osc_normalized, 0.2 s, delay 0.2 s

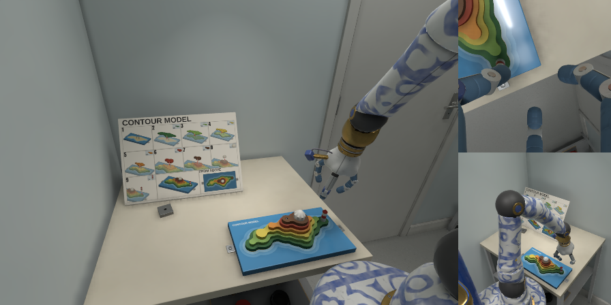R 425 -39 126, 26 1 -97, 64 -75 16, 56, tips 0 -36 146, 31 18 147, -31 18 147. Base. Camera -49 376 529, 86 -21 -46, -23 -97 1

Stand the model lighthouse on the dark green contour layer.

[0.053, -0.026, 0.064, -0.016, -0.094, 0.003, 0.19, 0.000, 0.000, 0.000, 0.000, 0.000, 0.000, 0.000, 0.000, 0.000, 0.000, 0.000, 0.000]
